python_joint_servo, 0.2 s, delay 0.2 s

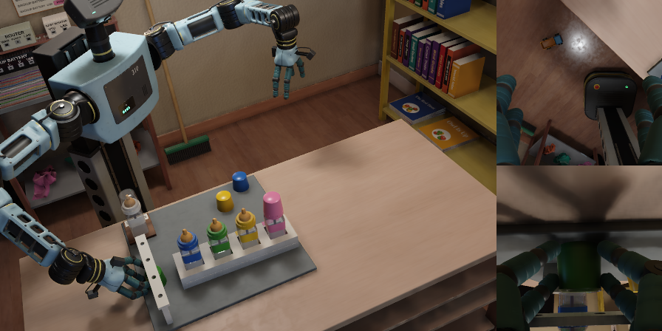R joints 73 100 -103 95 -36 46 2, 411 -439 41, 44 55 -71, -77 64 2, 32, tips 19 -24 131, 19 24 131, -19 28 132, -19 -28 132. L joints 105 45 -90 78 -81 103 -56, 539 267 254, 0 0 -100, 0 -100 0, 112, tips 19 66 131, 19 -66 131, -19 -66 131, -19 66 131. Torso joints 680. Base. Camera 1146 -994 1107, -41 64 -64, 88 45 -11
right.servo_j([1.275, 1.738, -1.793, 1.667, -0.626, 0.803, 0.028])
right.gripper.move(0.032)
right.move_thumb(0.019, -0.024, 0.131)
right.move_index(0.019, 0.024, 0.131)
right.move_middle(-0.019, 0.028, 0.132)
right.move_ring(-0.019, -0.028, 0.132)
left.servo_j([1.839, 0.786, -1.575, 1.365, -1.421, 1.791, -0.975])
left.gripper.move(0.112)
left.move_thumb(0.019, 0.066, 0.131)
left.move_index(0.019, -0.066, 0.131)
left.move_middle(-0.019, -0.066, 0.131)
left.move_ring(-0.019, 0.066, 0.131)
torso.move(0.680)
base.move(0.000, 0.000, 0.000)

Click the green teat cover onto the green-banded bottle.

right.servo_j([1.277, 1.782, -1.795, 1.641, -0.600, 0.859, -0.025])
right.gripper.move(0.033)
right.move_thumb(0.019, -0.024, 0.130)
right.move_middle(-0.019, 0.017, 0.130)
right.move_ring(-0.019, -0.018, 0.130)
left.servo_j([1.840, 0.787, -1.575, 1.368, -1.421, 1.791, -0.974])
